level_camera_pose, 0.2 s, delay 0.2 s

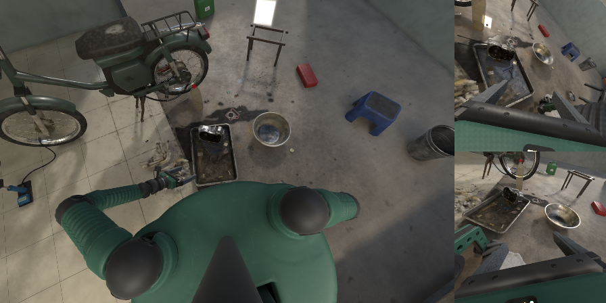R 292 1134 192, -30 60 75, 74 -35 57, 110. L -230 1036 266, 62 62 49, 78 -38 -50, 110. Base. Head -17 69. Camera 1436, 0 93 36, 100 0 0
R573784298470560575574465557110 L443759316562562549578462450110 B500500500 E500500

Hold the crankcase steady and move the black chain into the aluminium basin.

R573784298470560574574466557110 L443759317562562549578462450110 B529396528
